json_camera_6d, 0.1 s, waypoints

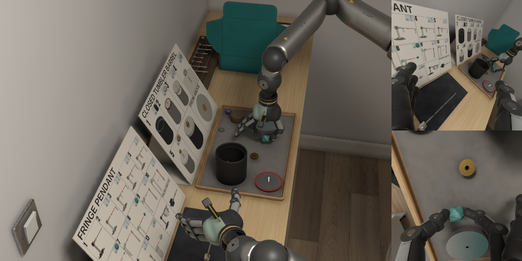R 237 20 1852, 3 77 64, -96 -16 25, 21, tips 0 -20 144, 23 96 135, 0 18 146, -23 96 135. L 35 192 1346, -28 -28 92, 85 -52 11, 126, tips 0 76 145, 23 -74 147, 0 -74 147, -23 -74 147. Base. Camera 1249, -3 -77 -64
{"right": {"position": [0.237, 0.020, 1.852], "rotation": [-0.292, 0.617, -0.731, -0.956, -0.161, 0.246], "gripper": 0.021, "thumb": [0.000, -0.020, 0.144], "index": [0.023, 0.096, 0.135], "middle": [0.000, 0.018, 0.146], "ring": [-0.023, 0.096, 0.135]}, "left": {"position": [0.035, 0.192, 1.346], "rotation": [-0.445, -0.811, -0.380, 0.850, -0.516, 0.105], "gripper": 0.126, "thumb": [0.000, 0.076, 0.145], "index": [0.023, -0.074, 0.147], "middle": [0.000, -0.074, 0.147], "ring": [-0.023, -0.074, 0.147]}, "base": [0.000, 0.000, 0.000]}

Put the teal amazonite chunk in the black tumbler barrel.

{"right": {"position": [0.160, 0.008, 1.732], "rotation": [-0.286, 0.618, -0.733, -0.958, -0.158, 0.240], "gripper": 0.006, "thumb": [0.000, -0.015, 0.143], "index": [0.023, 0.081, 0.143], "middle": [0.000, 0.012, 0.144], "ring": [-0.023, 0.084, 0.142]}, "left": {"position": [0.034, 0.193, 1.346], "rotation": [-0.444, -0.811, -0.380, 0.850, -0.515, 0.106], "gripper": 0.126, "thumb": [0.000, 0.076, 0.145], "index": [0.023, -0.074, 0.147], "middle": [0.000, -0.074, 0.147], "ring": [-0.023, -0.074, 0.147]}, "base": [-0.001, 0.000, 0.000]}
